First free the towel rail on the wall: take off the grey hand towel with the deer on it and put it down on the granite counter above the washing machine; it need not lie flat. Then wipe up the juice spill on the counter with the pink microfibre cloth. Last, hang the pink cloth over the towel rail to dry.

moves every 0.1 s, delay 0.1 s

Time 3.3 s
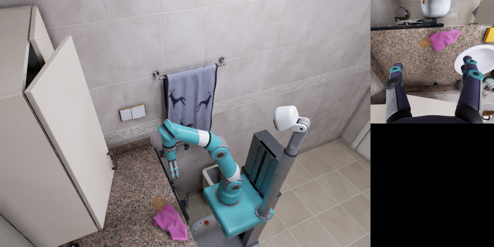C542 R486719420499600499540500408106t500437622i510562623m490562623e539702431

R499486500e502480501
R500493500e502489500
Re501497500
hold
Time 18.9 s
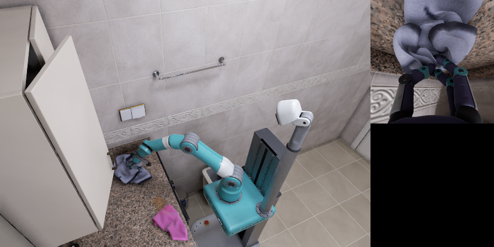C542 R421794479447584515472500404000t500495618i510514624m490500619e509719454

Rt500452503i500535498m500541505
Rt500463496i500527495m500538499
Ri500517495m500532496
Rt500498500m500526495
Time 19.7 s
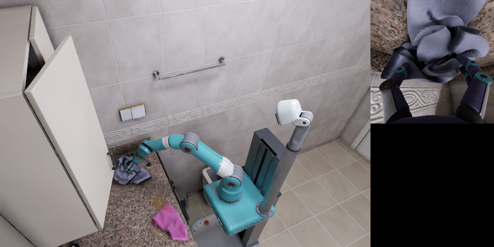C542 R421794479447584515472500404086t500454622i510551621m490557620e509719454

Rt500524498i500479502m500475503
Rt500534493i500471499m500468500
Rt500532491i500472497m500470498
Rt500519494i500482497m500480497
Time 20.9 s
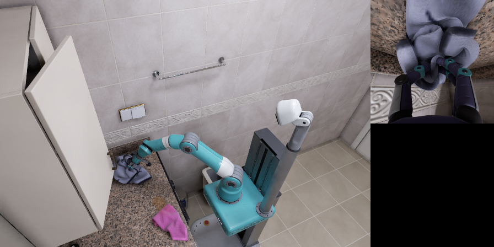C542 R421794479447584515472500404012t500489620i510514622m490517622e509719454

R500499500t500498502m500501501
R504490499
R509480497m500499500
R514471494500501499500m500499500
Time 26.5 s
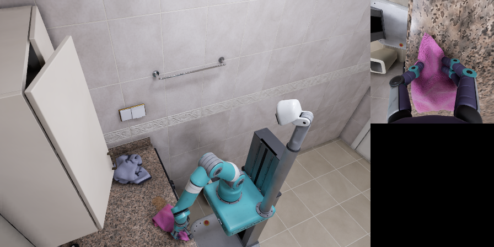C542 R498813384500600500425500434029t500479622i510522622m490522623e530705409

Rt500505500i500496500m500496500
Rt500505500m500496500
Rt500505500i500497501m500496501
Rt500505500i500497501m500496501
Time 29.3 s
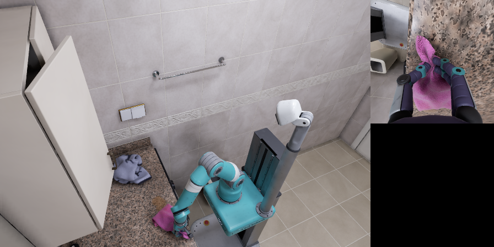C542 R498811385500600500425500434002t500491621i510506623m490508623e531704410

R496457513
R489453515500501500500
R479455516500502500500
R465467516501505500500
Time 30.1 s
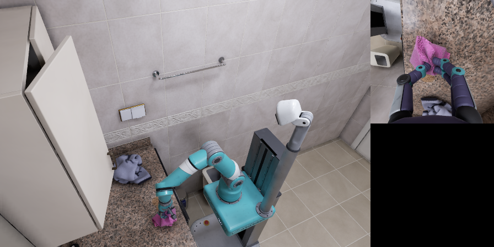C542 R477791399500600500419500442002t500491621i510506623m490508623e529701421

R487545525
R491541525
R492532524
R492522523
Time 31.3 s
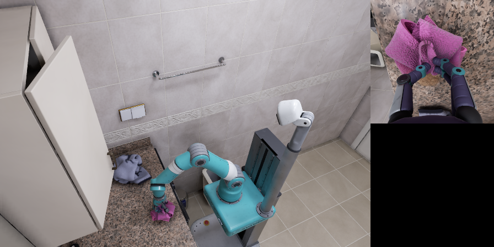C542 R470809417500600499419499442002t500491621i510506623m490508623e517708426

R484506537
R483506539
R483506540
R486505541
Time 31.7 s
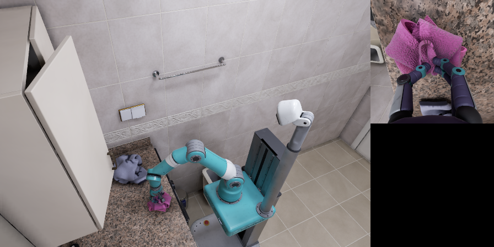C542 R463809433500600499419499442002t500491621i510506623m490508623e513711435

R493505539
R510506530
R527505518
R534505499
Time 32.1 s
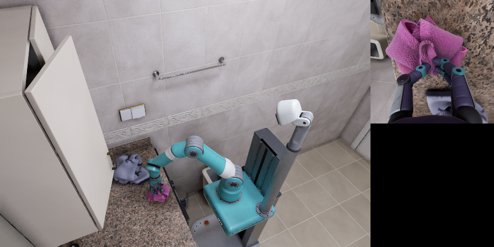C542 R463809445499600499419499442002t500491621i510506623m490509623e513711441

R532505481
R526505468
R522505461
R519505458
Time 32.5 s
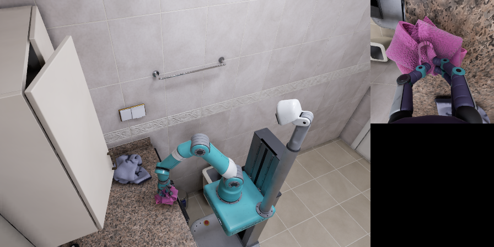C542 R476809435499600500419499442002t500491621i510506623m490508623e521704436

R517505458
R512505459
R504505464
R490505483
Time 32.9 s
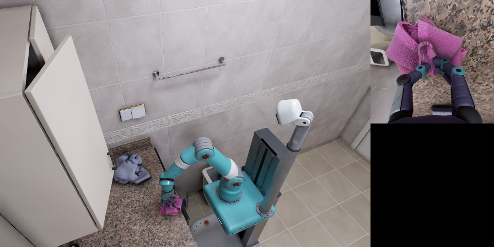C542 R480809422499600500419500442002t500491621i510506622m490508623e523703430

R479505505
R476505524
R478505535
R481505539
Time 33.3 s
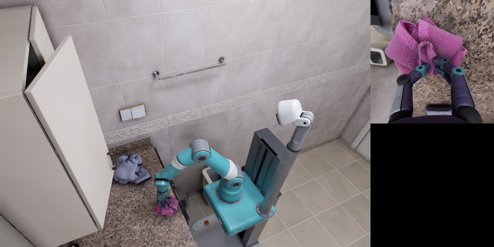C542 R472809427500600500419500442002t500491621i510506622m490508623e519706432

R482505540
R483502540
R484496538
R488480531
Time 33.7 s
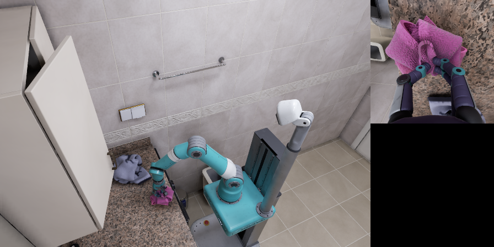C542 R466809440500600499418500442002t500491621i510506622m490508623e516708438

R492462521
R496449515502499501500
R499445512502497503500
R500444512504494505500
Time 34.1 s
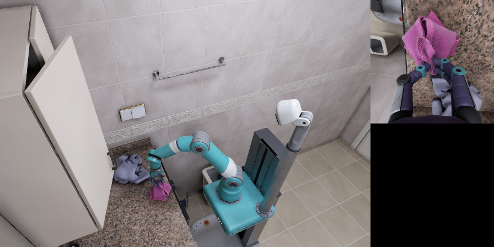C542 R463793449499600500419499441002t500491621i510506623m490508623e520705442

R500445512506491507500
R501448512507489509500
R501451512508487511500
R502453512508487511500
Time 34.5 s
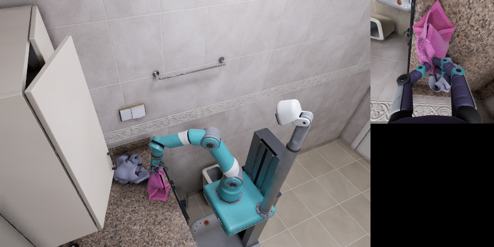C542 R463768455484598508430495429002t500491621i510506623m490508623e535696441

R502453512508487511500
R501453512508487511500
R501453512508486511500
R501455511508487511500
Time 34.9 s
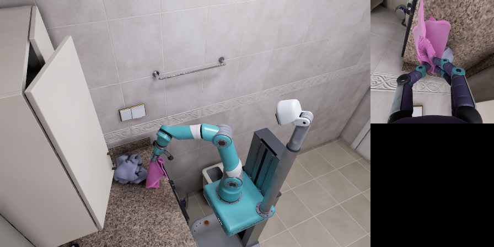C542 R464751459469594514443493418002t500491621i510506623m490508623e545692441

R501459510507489510500
R501468508506491508500
R501478506504494505500
R500488503502497503500
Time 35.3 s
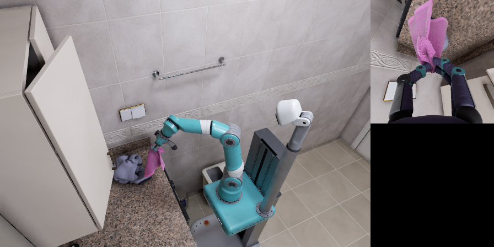C542 R464735464454587517458495410002t500491621i510506623m490508623e554690440

hold
hold
R500500500501499500500
R500500500
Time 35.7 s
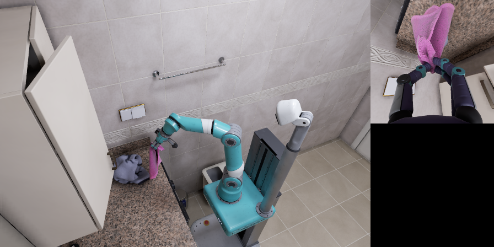C542 R464734464453587517459495409002t500491621i510506623m490508623e555690440

hold
hold
hold
hold
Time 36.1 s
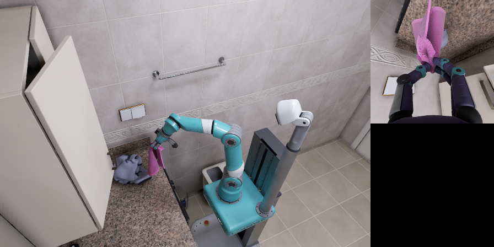C542 R464734464453587517459496409002t500491621i510506623m490508623e555690440

hold
hold
hold
hold
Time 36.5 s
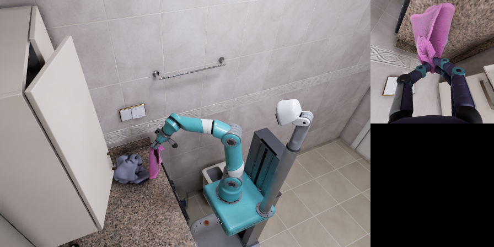C542 R464734464453587517459496409002t500491621i510506623m490508623e555690440

hold
hold
hold
hold
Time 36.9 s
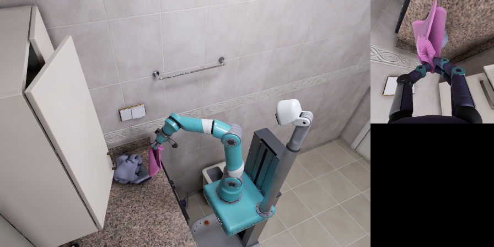C542 R464734464453587517459496409002t500491621i510506623m490508623e555690440

hold
hold
hold
hold
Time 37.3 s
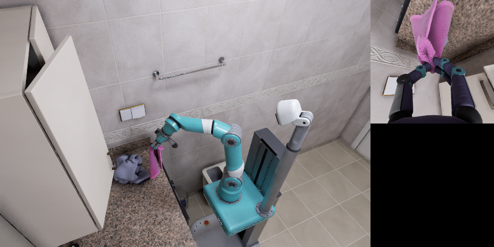C542 R464734464453587517459496409002t500491621i510506623m490508623e555690440

hold
hold
hold
hold
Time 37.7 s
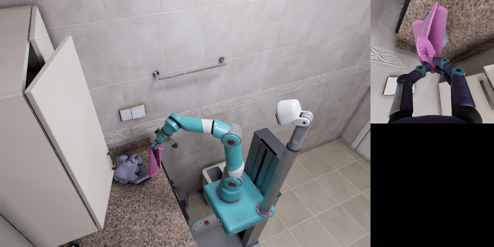C542 R464734464453587517459496409002t500491621i510506623m490508623e555690440

hold
hold
hold
hold
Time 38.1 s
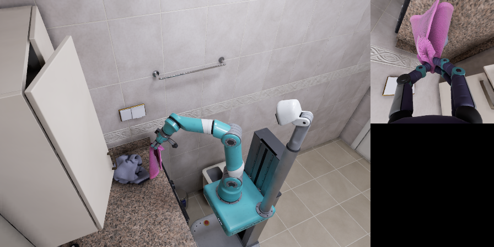C542 R464734464453587517459496409002t500491621i510506623m490508623e555690440

hold
hold
hold
hold
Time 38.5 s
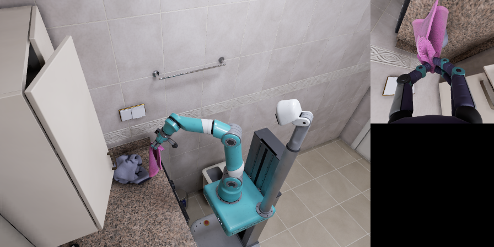C542 R464734464453587517459496409002t500491621i510506623m490508623e555690440

hold
hold
hold
hold
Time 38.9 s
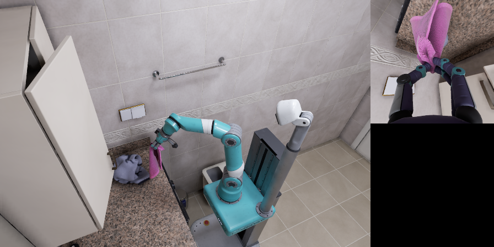C542 R464734464453587517459496409002t500491621i510506623m490508623e555690440

hold
hold
hold
hold
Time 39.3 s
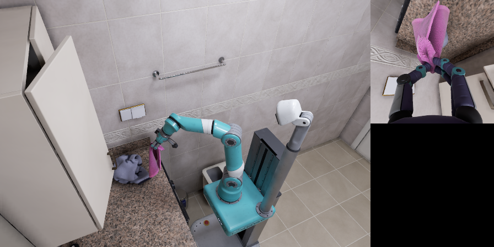C542 R464734464453587517459496409002t500491621i510506623m490508623e555690440

hold
hold
hold
hold
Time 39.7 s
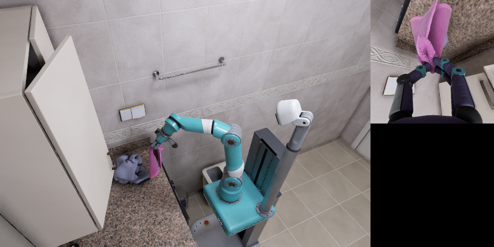C542 R464734464453587517459496409002t500491621i510506623m490508623e555690440

hold
hold
hold
hold
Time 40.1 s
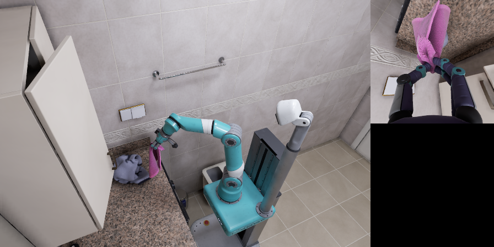C542 R464734464453587517459496409002t500491621i510506623m490508623e555690440

hold
hold
hold
hold
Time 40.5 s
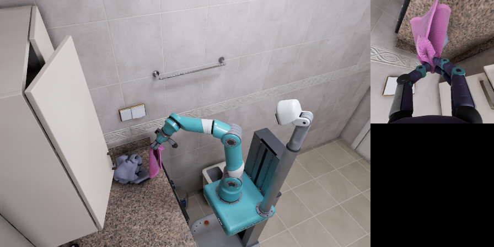C542 R464734464453587517459496409002t500491621i510506623m490508623e555690440

hold
hold
hold
hold
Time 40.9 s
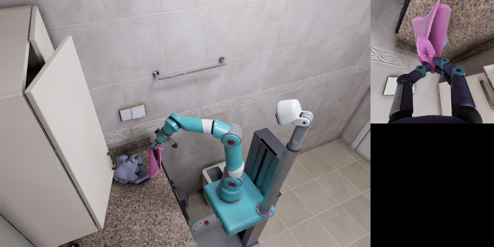C542 R464734464453587517459496409002t500491621i510506623m490508623e555690440

hold
R500499501
R502491506501501502500
R504482512503502505500
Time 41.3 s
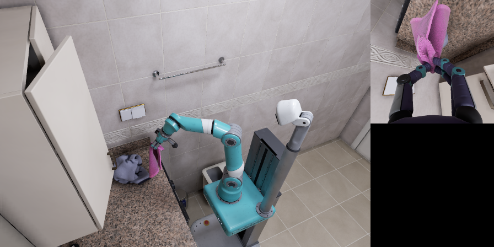C542 R464733465452586518459496409002t500491621i510506623m490508623e555690440

R507470519506503509500
R509462525508504512500
R510457528510505513500
R511456530510505513500
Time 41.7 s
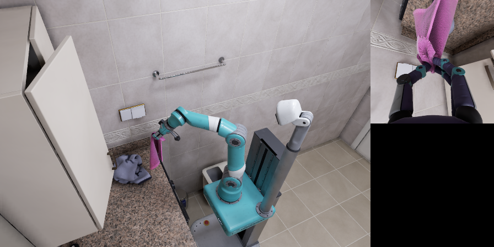C542 R467718474441576529454498411002t500491621i510506623m490508623e562689439

R511455530510506514500
R510454530510506514500
R510454530511506514500
R510455531511505514500
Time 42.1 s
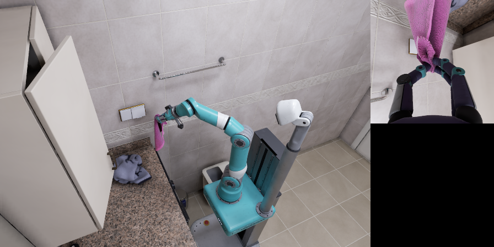C542 R471701485432561541448500414002t500491621i510506623m490508623e566689437

R510455530511505514500
R511455530511506514500
R513455529511506514500
R514455529511507514500
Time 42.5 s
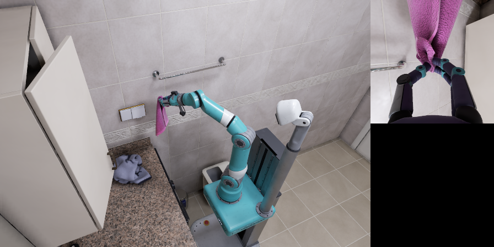C542 R476680500425537555441502419002t500491621i510506622m490508623e567689436

R517456529511507513500
R518457528512507513500
R521457527512507512500
R523457526512508512500
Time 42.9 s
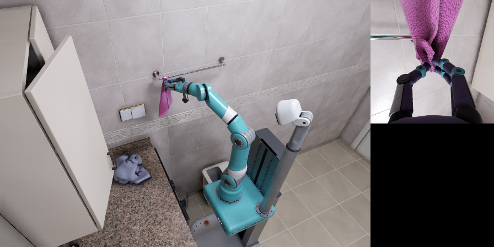C542 R482664510426517565434503425002t500491621i510506622m490508623e567689437

R525457526513509512500
R526458525513509511500
R528460524514509511500i500475485
R530460523514510511500
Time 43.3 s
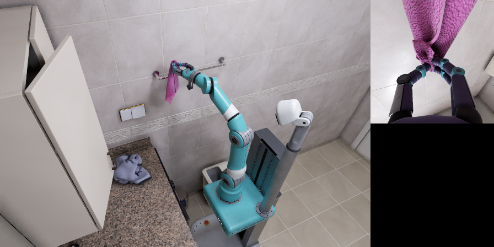C542 R494644522435490575425504435001t500491621i510506622m490508622e564689439

R531460522514510511500m500475485
R531461522513510510500
R532462522514510510500
R532461523514511510500
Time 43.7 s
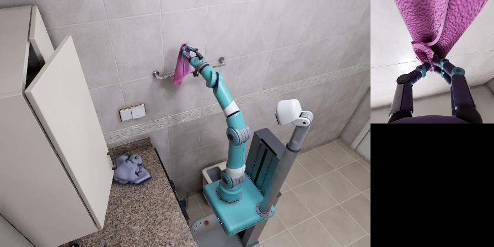C542 R507627531448467579416504446001t500491621i510505622m490508622e562690444

R532461523514511510500
R529464526513510510500
R516481535510507508500
R502501544507505505500
